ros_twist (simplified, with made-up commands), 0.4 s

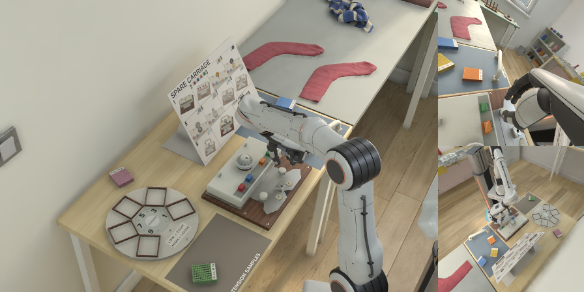R 291 -458 84, 1 -4 -100, -90 -44 1, 28, tips 21 42 177, 34 91 178, 9 91 178, -14 58 89, -30 56 82. Base. Camera 277 847 1391, 12 -71 -70, -98 -19 1

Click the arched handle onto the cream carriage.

twist: {linear: {x: -0.033, y: -0.040, z: 0.124}, angular: {x: -0.20, y: 0.09, z: 0.68}}
gripper: {position: 0.035}
thumb: {thumb_x: 0.001, thumb_y: -0.005, thumb_z: 0.000}
index: {index_x: 0.000, index_y: 0.004, index_z: 0.000}
middle: {middle_x: 0.000, middle_y: 0.004, middle_z: -0.001}
ring: {ring_x: 0.000, ring_y: 0.000, ring_z: 0.006}
little: {little_x: 0.001, little_y: -0.002, little_z: 0.007}
cmd_vel: {linear: {x: 0.000, y: 0.000}, angular: {z: 0.000}}
